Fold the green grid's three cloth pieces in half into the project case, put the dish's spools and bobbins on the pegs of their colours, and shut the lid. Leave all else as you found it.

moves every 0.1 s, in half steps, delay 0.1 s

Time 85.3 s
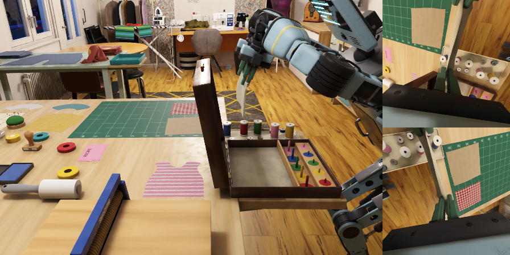C524 R551584563466594503406466507007e609555624 L549585530466594503594534493006e595560461

B504539500
B504539500
B504539500
B504539500
B504538500
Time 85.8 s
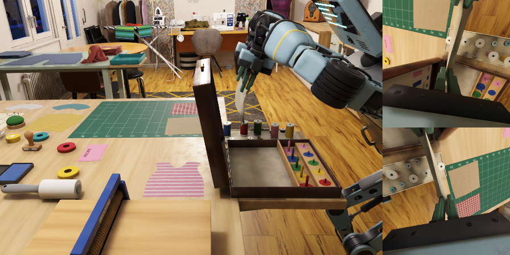C524 R547584540466594503406466507007e604555598 L544585506466594503594534493006e591560436

B504538499
B503536499
B503535500
B503534500
B503532500
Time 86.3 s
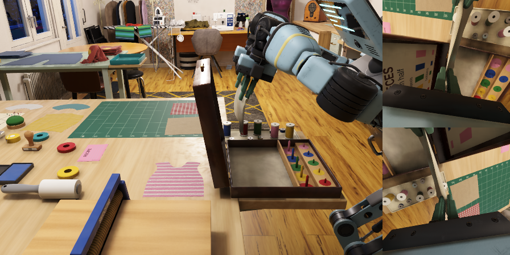C524 R543584520466594503406466507007e601555579 L541585486466594503594534492006e587560416

B503531500
B503530500
B503528500
B503526500
B502524500
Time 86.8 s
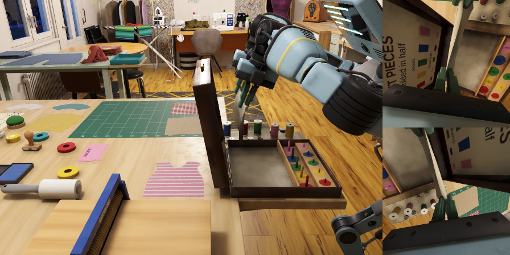C524 R540584505466594503406466507007e598555565 L538585471466594503594534492006e585560403

B502522500
B502520500
B502518500
B502515500
B501513500
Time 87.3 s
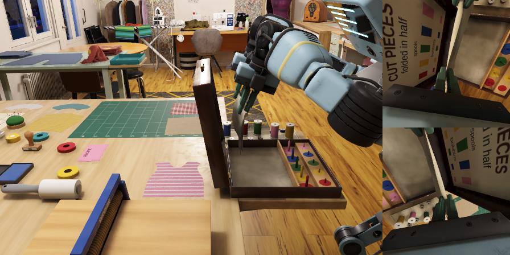C524 R538584493466594503406466507007e596555554 L536585459466594503594534492006e583560391

B501511500
B501508500
B501506500
hold
hold
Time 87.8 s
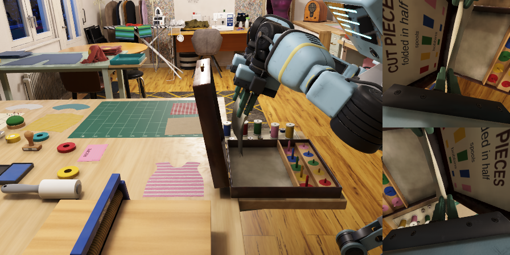C524 R537584488466594503406466507007e595555548 L535585454466594503594534492006e582560386

hold
hold
hold
hold
hold
